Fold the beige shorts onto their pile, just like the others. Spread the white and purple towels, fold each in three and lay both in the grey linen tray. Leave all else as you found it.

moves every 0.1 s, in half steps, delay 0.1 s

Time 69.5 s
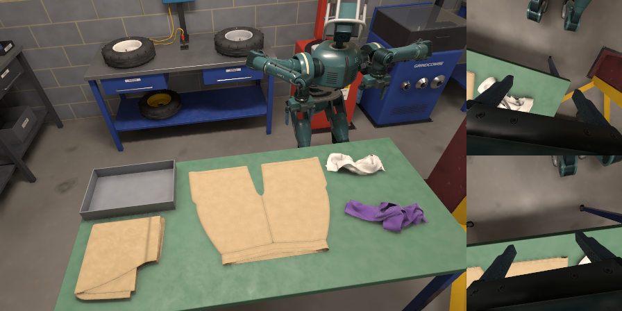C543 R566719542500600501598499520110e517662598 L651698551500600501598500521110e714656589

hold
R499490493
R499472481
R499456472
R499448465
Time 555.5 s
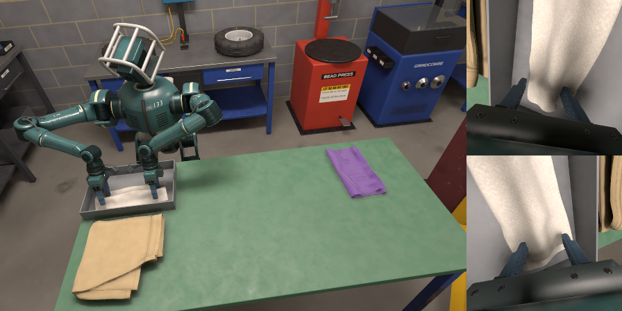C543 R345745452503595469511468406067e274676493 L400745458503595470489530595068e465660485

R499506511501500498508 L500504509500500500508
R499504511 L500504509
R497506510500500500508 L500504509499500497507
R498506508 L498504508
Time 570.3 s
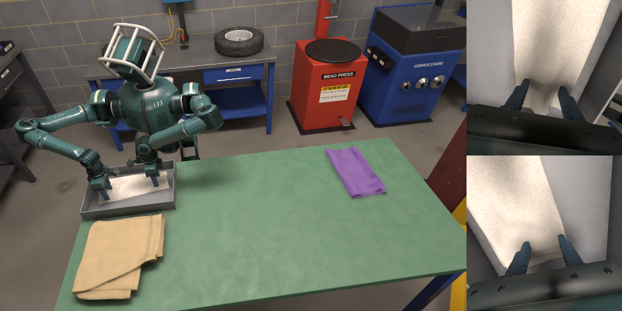C543 R344747462500600500512500401051e276676490 L396747479500600500487500599054e466664484

R500502500
R500504500
R500506500
R500508500
R501508498
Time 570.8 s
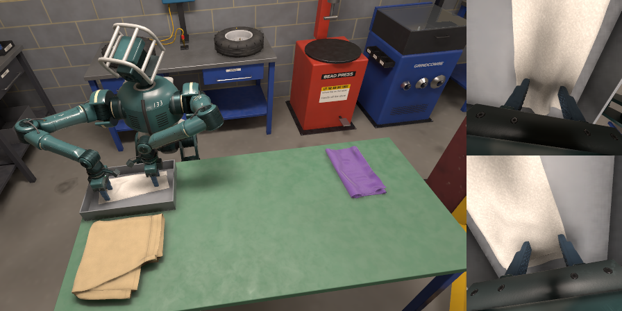C543 R344748462500600500512500401051e276676490 L396747479500600500487500599054e466664484

R501508498
R500508500
R500508500
R499508502500500500495
R498508504
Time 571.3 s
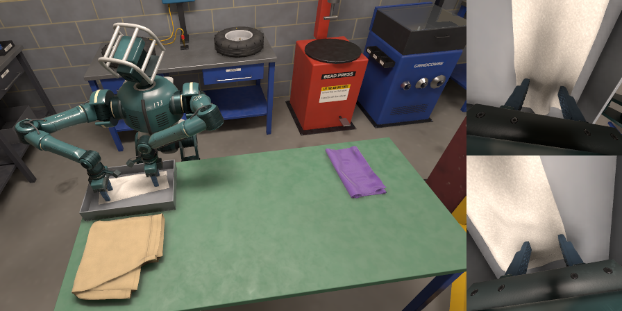C543 R344749462500600500512500401051e277677490 L396747479500600500487500599054e466664484

R500508504500500500490
R499506506
R497506505498500499494
R499506506
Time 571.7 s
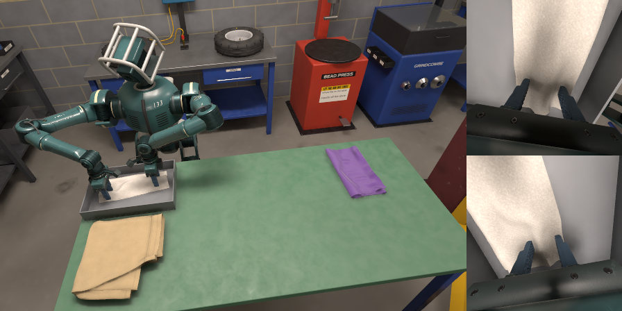C543 R344749462499600500512500401039e276677490 L396747479500600500487500599054e466664484

R499508506500500500494
R499508506
R499506506500500500494
R498506508
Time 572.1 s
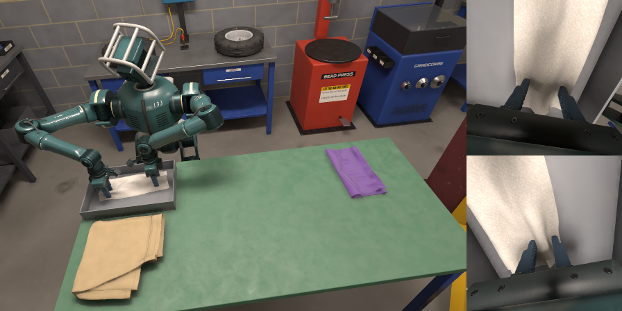C543 R344749463500600500512500401028e276677491 L396747479500600500487500599054e466664484

R499508506500500500494
R498508508
R498506508500500500494
R498508508
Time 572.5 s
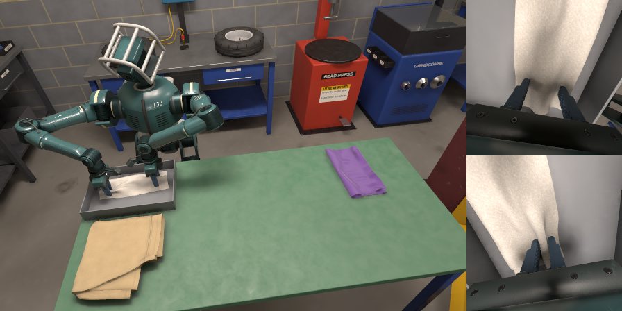C543 R344749465500600499512499401017e275677491 L396747479500600500487500599054e466664484

R498508508502500501495
hold
R498508508500500500495
R498506508500500500495
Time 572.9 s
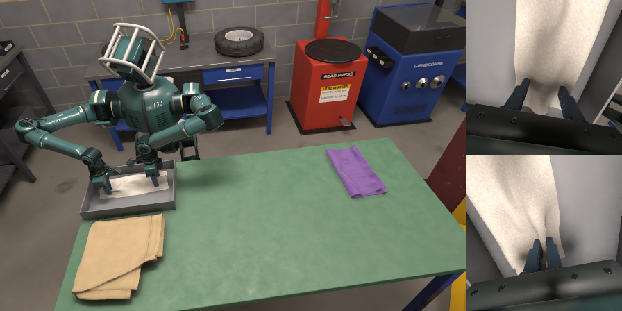C543 R344749466499600499512500401010e275677491 L396747479500600500487500599054e466664484

R498508508
hold
R498506504
hold
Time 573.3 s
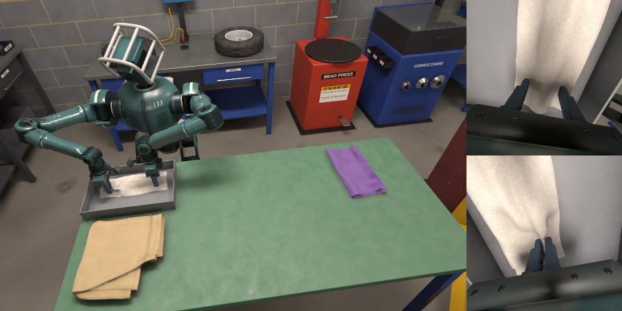C543 R344749467500600499512499401006e275677492 L396747479500600500487500599054e466664484

R499508502
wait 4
L500502500
L500504500
hold
hold
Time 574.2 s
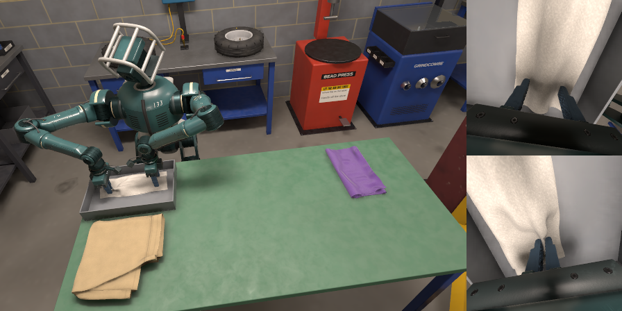C543 R344749467500600499512499401006e275677492 L396747479500600500487500599054e466665484

L498502499500500500491
hold
L500500500
hold
L500500500500500500493
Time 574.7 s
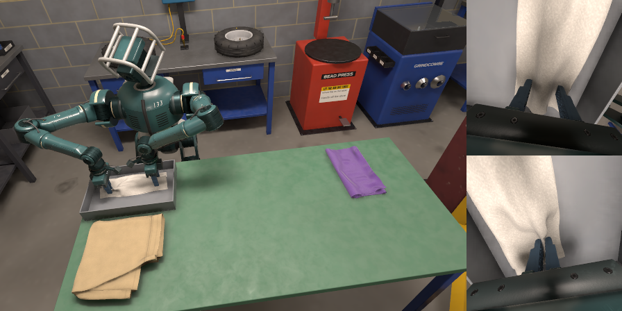C543 R344749467500600499512499401006e275677492 L396747479500600500487500599045e466665484

L499500502
hold
hold
L500500500500500500492
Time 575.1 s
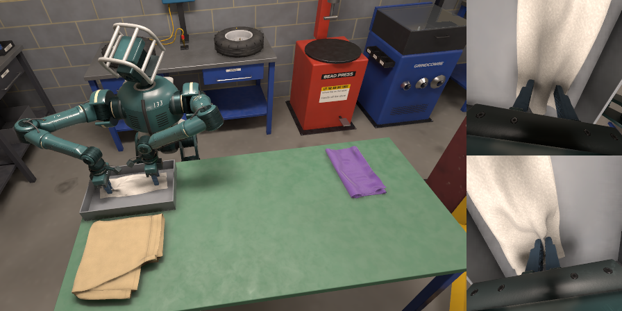C543 R344749467500600499512499401006e275677492 L396747479500600500487500599038e466665484

hold
L499500502
hold
hold
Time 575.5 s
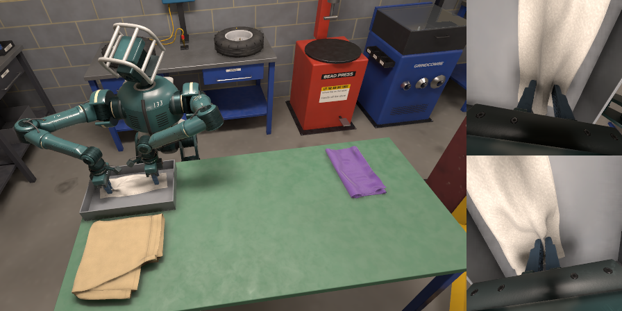C543 R344749467500600499512499401006e275677492 L396747479500600499487500599030e466664484

L500500500500500500492
hold
L500502500
hold
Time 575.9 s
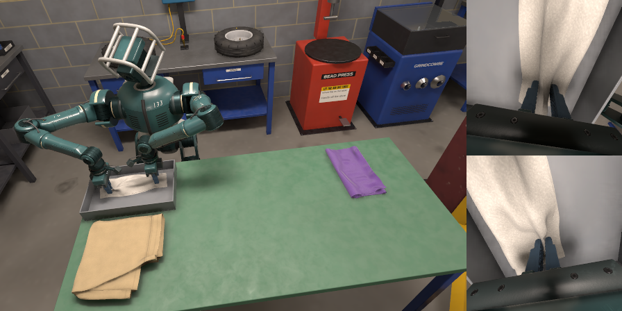C543 R344749467500600499512499401006e275677492 L396747479500600499487501599022e466664484

hold
L500500500501500498492
L499500502
hold
hold
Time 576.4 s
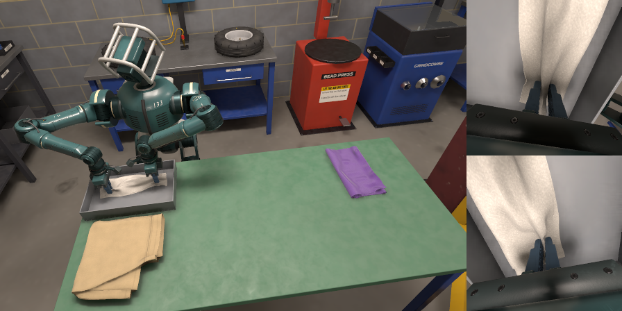C543 R344749467500600499512499401006e275677492 L396747480500600500487500599015e465664484

L500502500500500500494
hold
L500502500
hold
L500502500500500500495
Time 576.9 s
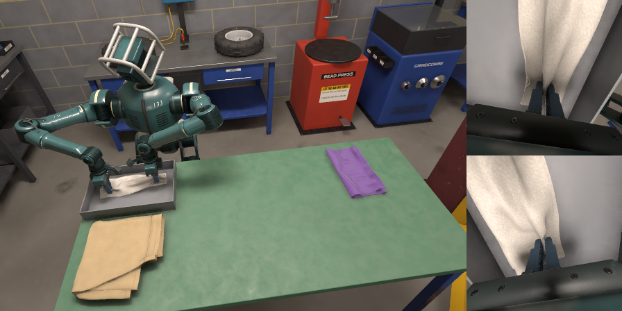C543 R344749467500600499512499401006e275677492 L396747480500600500487500599008e465664484

hold
L501502503
hold
hold
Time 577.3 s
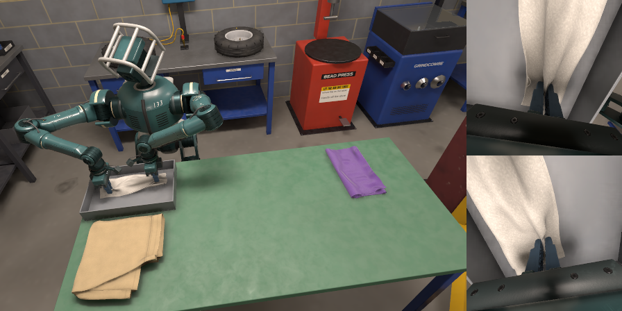C543 R344749467500600499512499401006e275677492 L396747480500600500487500599005e465664484

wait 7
R497500501 L500498500
R496494503 L500492500
R498486504 L500486500
R500480504 L500482500500502500500
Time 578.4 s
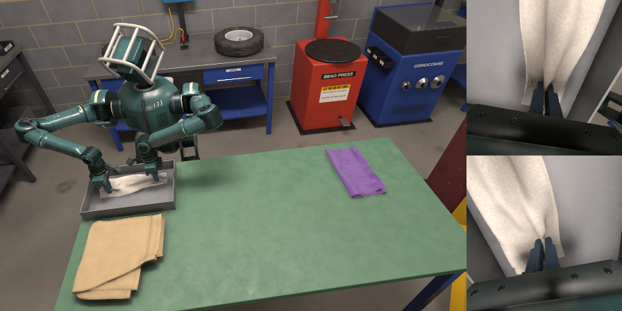C543 R343748467500600499512500401006e274677492 L396746480500600500487500599005e466664484

R500476504503500499500 L501480498
R499474502 L502480501
R498474504 L500478500
R499474506 L500476500
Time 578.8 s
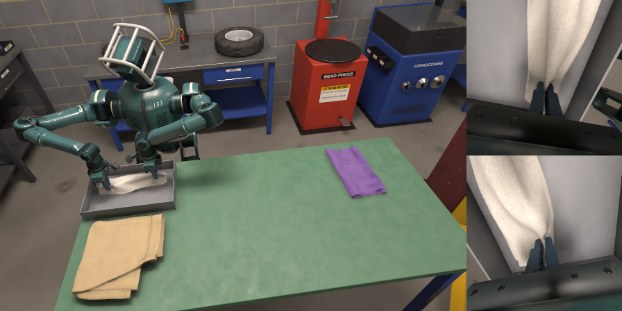C543 R343743468500600501512501401006e274675493 L396742480500600500488500599005e467662485

R499472506 L500474500502500501500
R497472505 L502474501
R498472508 L501474503
R497470510 L501474503
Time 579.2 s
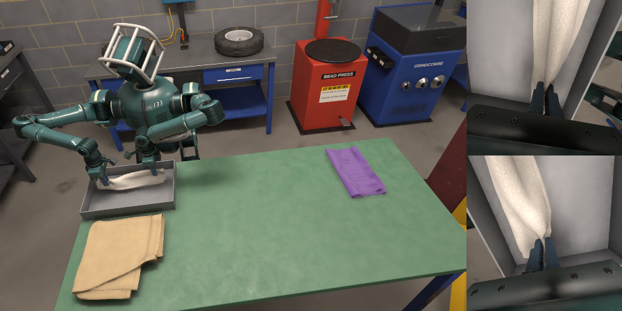C543 R343737469500600501512501401006e273673495 L396736480499600500488500599005e468660486

R499470511 L499474502
R499472511 L499472502
R498472512 L501472503
R498474515e497484510 L500474504
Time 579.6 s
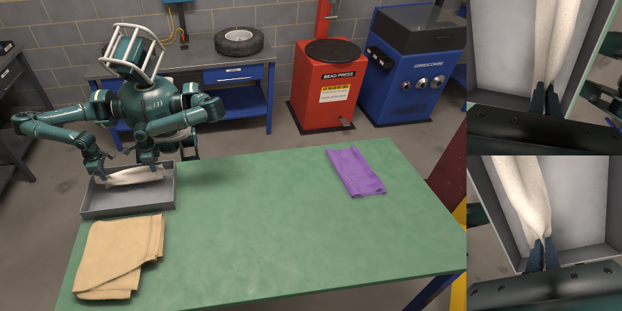C543 R342730471500600500512500401006e272671497 L396730481500600500488500599005e469657488

R498474515 L500474504
R497476514 L500476504
R497476514 L499476502
R498478515 L501476503
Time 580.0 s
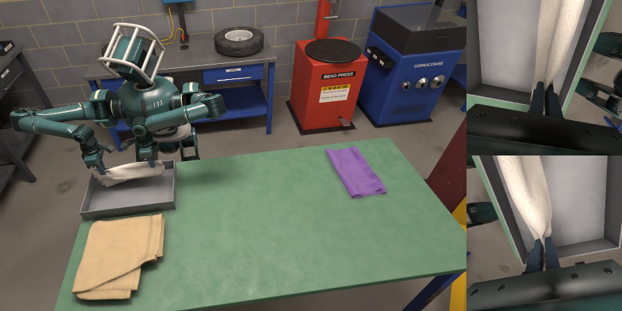C543 R342725474500600500512500401006e271668499 L396724482499600500488500599005e469655489

R498480515 L500478504e500484509
R499482513 L500482504
R498486512 L498484504
R497488510 L499486502
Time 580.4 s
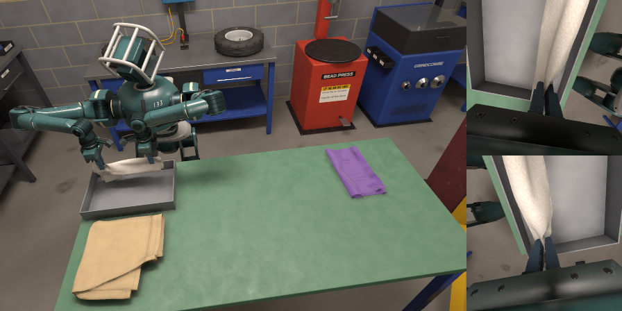C543 R342720478500600500512500401006e270667500 L396720483499600500488500599005e470652491

R499492506
L502498501
hold
hold
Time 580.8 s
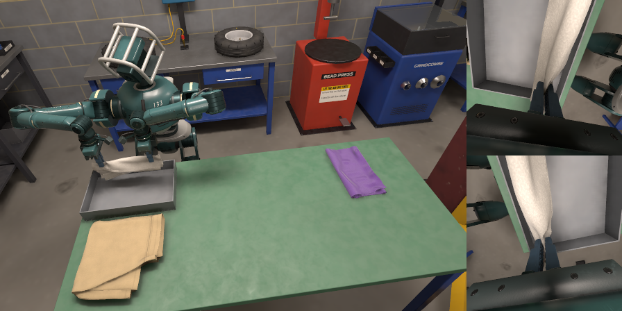C543 R341718479500600501512501401006e270666501 L396718483499600500488500599005e470651491

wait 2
R499506502 L500504500
R500510504 L499508502
R500512504 L499510502
R500514504 L499510502499500497500
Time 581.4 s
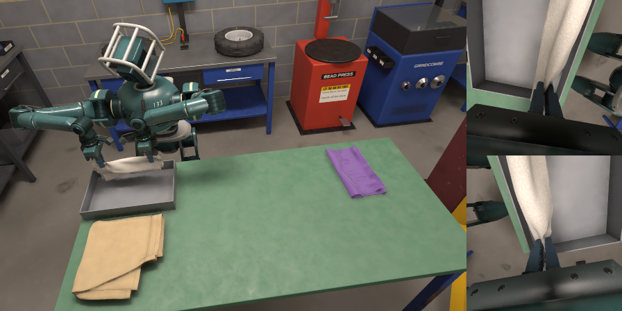C543 R342720480500600501512501401006e270667501 L396719483499600500488500599005e470652491

R500514504 L499510502
R501512503 L499510502
R501512498 L500508500
R501512494 L499508497
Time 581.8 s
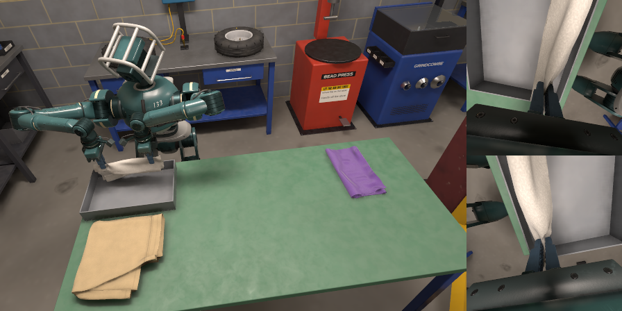C543 R342723480500600501512501401006e269668501 L396721483501600500488500599005e469652490

R501510487 L500508496
R502508480 L501508494
R503508479 L500506491
R504508477498500499500 L501506489
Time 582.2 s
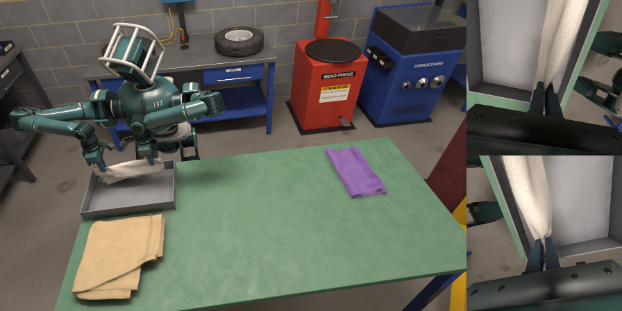C543 R342725478500600501512501401006e270669500 L396723483501600500488500599005e468653490

R504510477 L500506491
R504510477e509496491 L500506491
R503512479 L500508491
R502512480 L500508491
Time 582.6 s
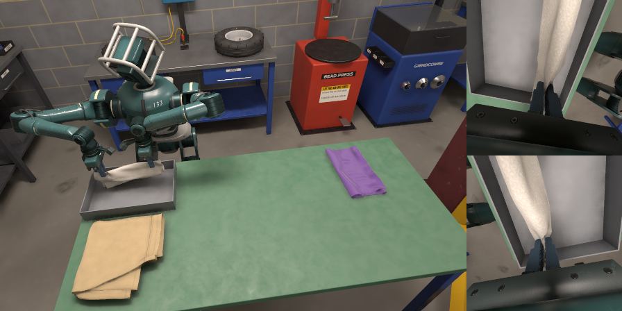C543 R343727472500600500512500401006e272669498 L396724480501600500488500599005e468654489

R501514482 L499508493
R503516481 L499508493
R503516481 L500508491
R502516483 L500506491
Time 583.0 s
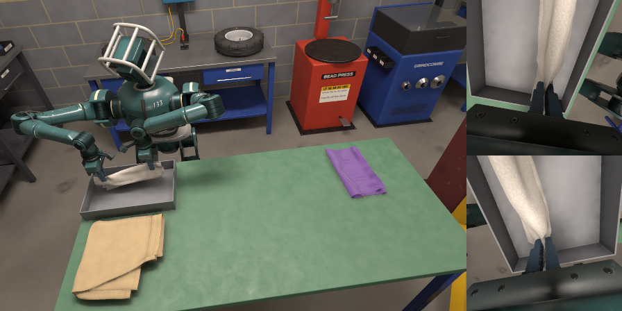C543 R343730468500600500512500401006e273670496 L396726478501600500488500599005e468655488

R501516482 L498506492
R502516483 L498508492
R503514481 L499508493
R503514481 L499506493
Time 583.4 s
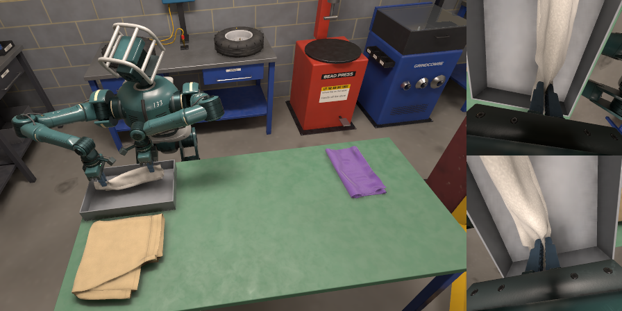C543 R344734464500600500512500401006e274672494 L396728477501600500488500599005e468656488

R502516480 L500506491
R502516480 L499506490
R502514480 L498506492
R502514480 L499506493
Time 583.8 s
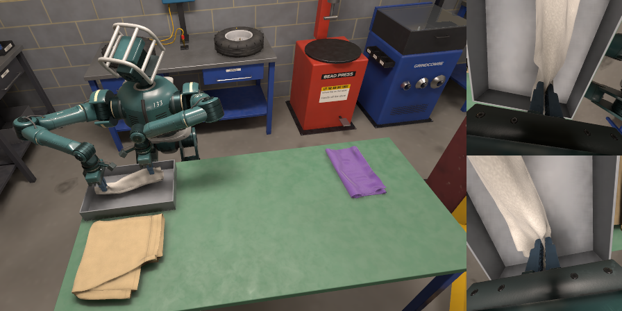C543 R344737460500600500512500401006e276673492 L395729475501600500488500599005e467657487

R502514483 L499506493
R502514488 L498506495
R502514492 L499506497
R500514496 L498506499
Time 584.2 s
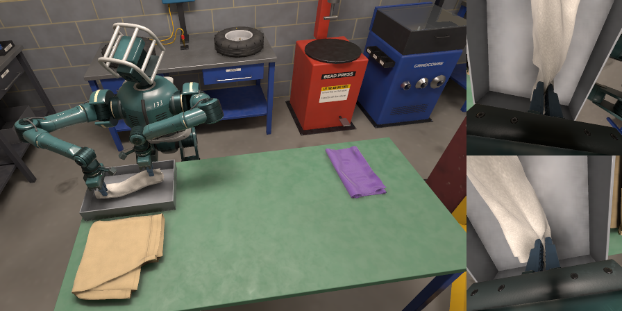C543 R345740456500600500512500401006e277674490 L395730473501600500488500599005e467658486

R499514497 L498504499
R500516500 L498504499
R499516502 L498504499
R499514502 L497504501
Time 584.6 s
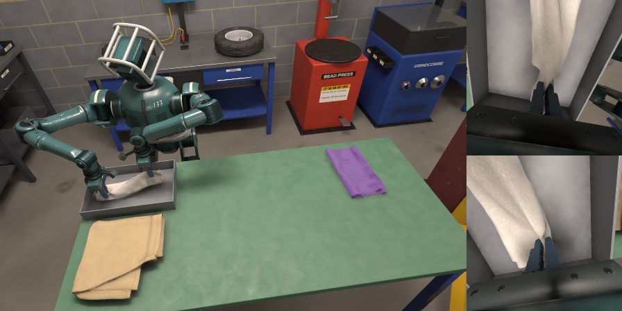C543 R345744456500600500512500401006e278676489 L395731473501600500488500599005e466659486

R499512502 L497504501
R500512504
L500502500
hold
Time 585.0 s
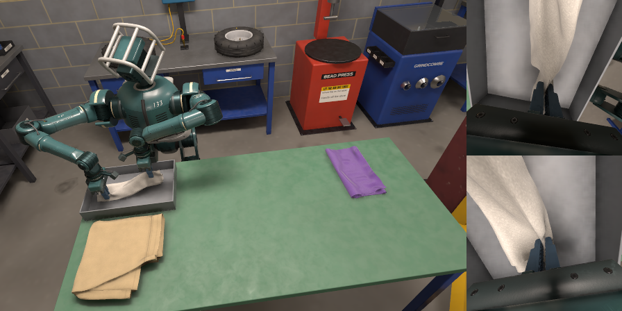C543 R345746457500600500512500401006e278677489 L394732473501600500488500599005e466659486

hold
hold
R499498497 L502500496
R498496495 L502502492
R498494495 L504504489
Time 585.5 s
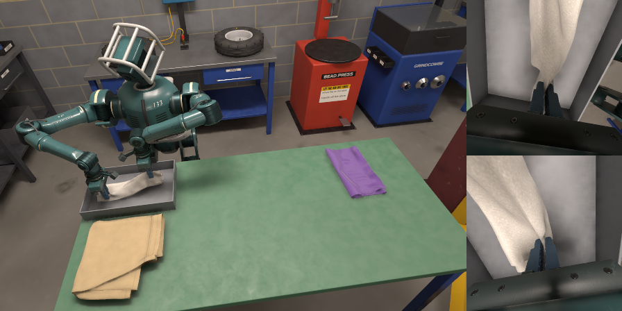C543 R345746457500600500512500401006e278677489 L394732473501600500488500599005e466659485

R500494496 L504504489499500502500
R500494496 L503506490
R500494496501500503500e506490497 L503506490
Re506492497 L502508492
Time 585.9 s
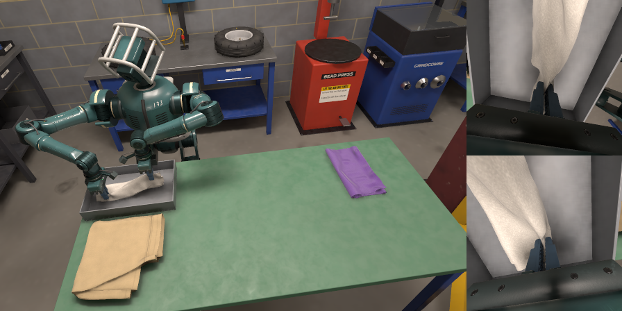C543 R344744455500600500512500401006e278677489 L395734470500600499488501599005e466661485

R501498498 L503508495502500501500
R499498502 L503510499
R500500504 L501512503
R499502506 L502514505e497496501
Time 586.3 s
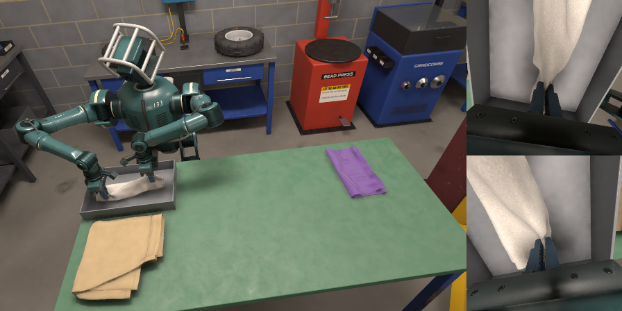C543 R344744455499600500512500401006e279676488 L396736469500600500488500599005e467662485

R498502508 L501514507e500498500
R499502511 L502512508
R500504509 L502514508
R500504509 L502514508
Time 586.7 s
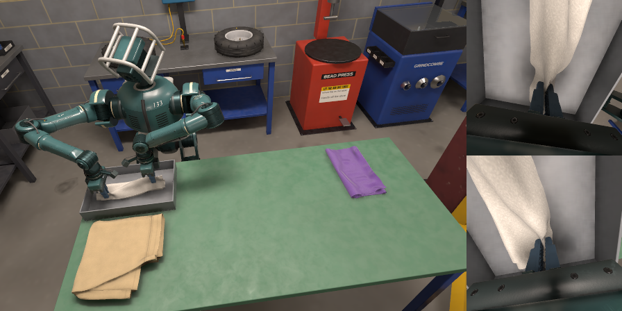C543 R344744457499600500512500401006e278676489 L396739471500600500488500599005e467662485

R500504509 L501512507
R498502508 L501512507
R499504506 L501512510
R499504506 L501510510
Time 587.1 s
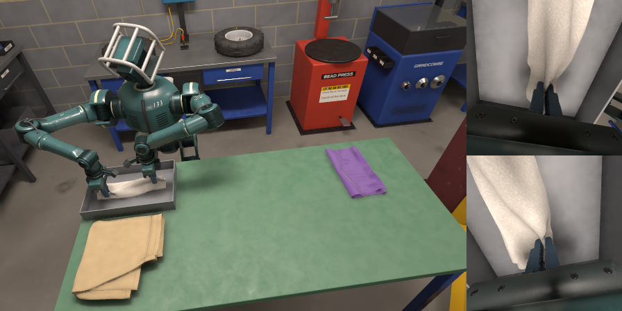C543 R344745459499600500512500401006e277676490 L396741472500600500488500599005e467663484

R499504506 L500508509
R499504506 L500508509
R499504506 L501506507
R500502504 L501506507
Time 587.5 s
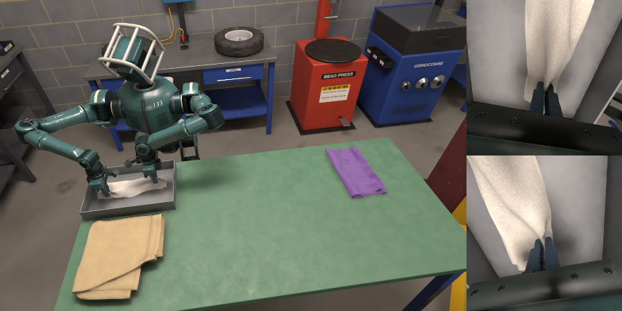C543 R344746460499600500512500401006e277676490 L396743475500600500488500599005e467664484

R500502504 L501506507
hold
hold
hold
R500494496 L501494498
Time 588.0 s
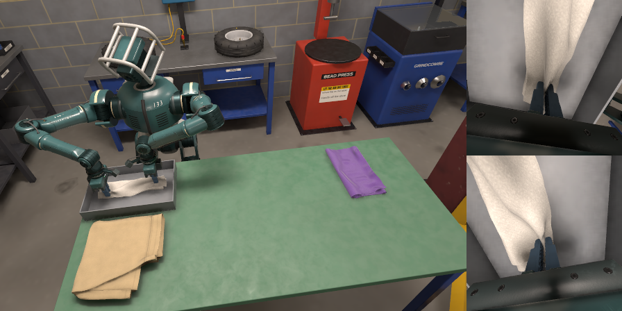C543 R344746461499600500512500401006e276677490 L396744476500600500488500599005e467664484

R501490494 L500488496
R501486494 L501482494
R500484491 L501480494
R501482489 L500480491
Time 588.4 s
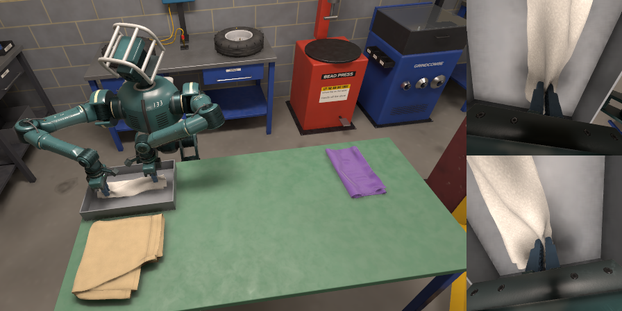C543 R344744460499600500512500401006e277676490 L397741475500600500488500599005e467663484

R502484488499500497500 L501480489
R502484485 L502478488
R502484485 L501478487498498499500
R502484483 L502480485
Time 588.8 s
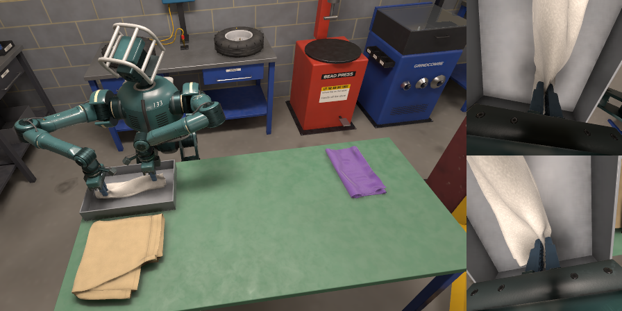C543 R344740457501600500512500401006e277675490 L397737472500600500488500599005e468662485

R501484482 L502482483500500500500
R501486482 L502484483
R503488481 L502486483
R503490481 L503486481
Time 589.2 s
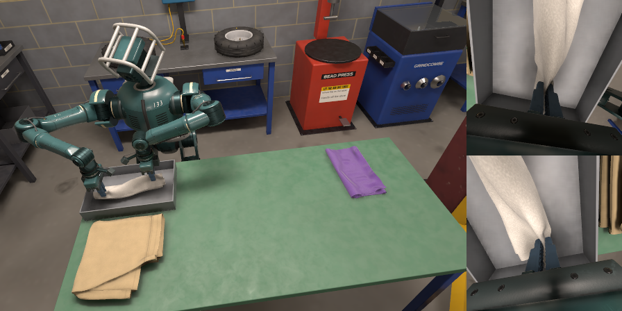C543 R345738454501600500512500401006e278674489 L397733469500600500488500599005e468661486

R502492483 L502488483
R502494485e509490496 L502490485
R501494487 L501494487
L502496492
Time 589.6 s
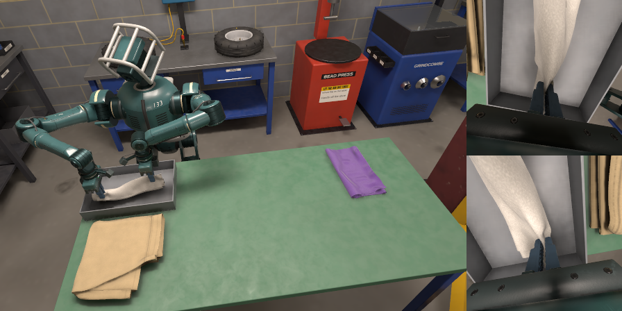C543 R345736449501600500512500401006e280673488 L398731465500600500487500599005e468661486

hold
L500500500
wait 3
R499502497 L501502498
R501506494 L501506494
